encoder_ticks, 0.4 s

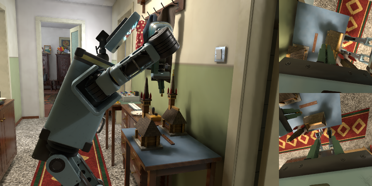R joints 152 29 -87 103 -51 102 79, 367 -97 459, -1 0 -100, 1 -100 0, 36. L joints 127 25 -84 99 -71 80 -13, 461 9 330, 1 -34 -94, -100 -1 0, 3. Torso joints 438. Base. Camera -41 -1168 517, 29 94 -16, 96 -29 3
3776,2374,1056,3222,1471,3205,2949,36,3489,2333,1090,3177,1236,2955,1895,3,438,0,0,2048

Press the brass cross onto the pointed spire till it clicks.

3777,2402,1040,3264,1459,3186,2948,36,3611,2372,1164,3200,1368,3053,1940,0,437,0,0,2048
